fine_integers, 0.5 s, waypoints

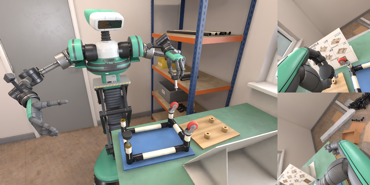R 593 -239 1194, 26 96 -13, 84 -29 -46, 96, tips 15 -12 123, 21 106 124, 4 106 125, -13 107 122, -28 104 102. L 450 305 1229, 23 4 -97, -95 -19 -24, 33, tips 15 -23 124, 24 -72 125, 6 -70 125, -10 -43 56, -22 -42 51. Base. Camera 1095 -72 1477, -87 23 -42, 28 96 -4
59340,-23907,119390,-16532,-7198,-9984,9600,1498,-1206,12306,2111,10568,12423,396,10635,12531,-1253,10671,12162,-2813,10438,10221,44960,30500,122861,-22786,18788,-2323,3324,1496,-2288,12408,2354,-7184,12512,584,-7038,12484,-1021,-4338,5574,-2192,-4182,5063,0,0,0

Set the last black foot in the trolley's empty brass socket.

59373,-23929,119373,-16530,-7199,-9982,9600,1492,-1200,12307,2112,10562,12425,393,10631,12533,-1256,10666,12164,-2814,10435,10224,42541,15660,123832,-20130,22304,-2510,1875,1705,-4838,11607,2186,-5669,12125,569,-5860,12079,-1034,-4367,5558,-2150,-4182,5058,1,6,0
